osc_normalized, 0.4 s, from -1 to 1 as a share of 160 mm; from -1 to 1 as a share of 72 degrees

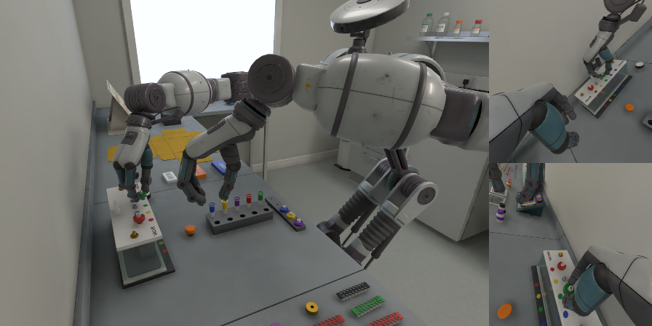R 868 305 162, -2 0 -100, 43 90 -1, 10, tips 21 36 153, 23 79 154, 9 55 80. L 684 489 246, 0 0 -100, -100 0 0, 26, tips 22 -35 153, 34 -81 155, 9 -81 155. Base. Camera 704 1020 544, -15 -90 -40, -99 16 1

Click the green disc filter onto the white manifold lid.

[0.090, 0.024, -0.016, 0.000, -0.005, 0.017, 1.00, 0.000, 0.000, 0.000, 0.000, 0.000, 0.000, 0.000, 0.000, 0.000, 0.000, 0.000, 0.000, 0.000, 0.000, 0.000, 0.56, 0.000, 0.000, 0.000, 0.000, 0.000, 0.000, 0.000, 0.000, 0.000, 0.000, 0.000, 0.000]
